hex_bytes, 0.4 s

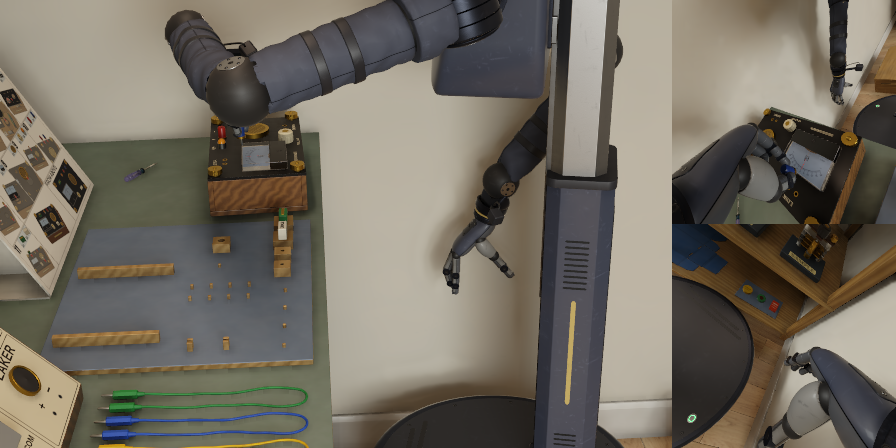R 260 1126 2025, 33 94 -4, -93 33 12, 96, tips 15 -12 123, 21 106 124, 4 106 125, -13 107 122, -28 104 102. L -192 694 1825, 1 100 -1, -47 0 -89, 1, tips 16 -37 124, 16 -60 125, 7 -45 62, -10 -43 56, -22 -41 51. Base. Camera 1658, -2 44 90, 100 4 0

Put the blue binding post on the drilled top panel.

8008008008008008000008008008008008008008008008008008008008008008004A24B478F800800800FEE800800800800800800800800800800800800800800800800800800
